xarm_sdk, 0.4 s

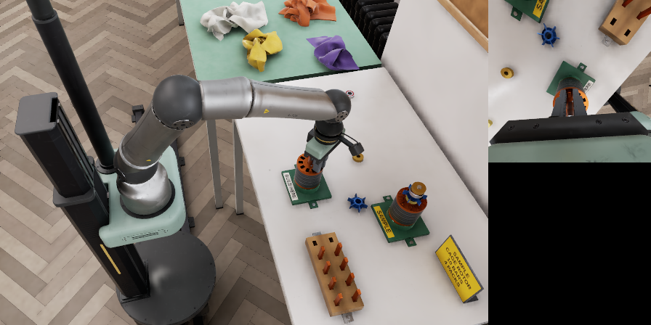R 523 -113 124, 0 0 -100, -82 -57 0, 12. Base. Camera 176 -701 976, 14 60 -79, 97 -23 0
arm.set_servo_cartesian([523.3, -113.3, 124.2, -180.0, 0.0, -55.1])
arm.set_gripper_position(93)
base.move(0.0, 0.0, 0.0)

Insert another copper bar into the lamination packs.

arm.set_servo_cartesian([523.3, -113.4, 126.2, -180.0, 0.0, -55.1])
arm.set_gripper_position(170)
base.move(0.0, 0.1, 0.0)
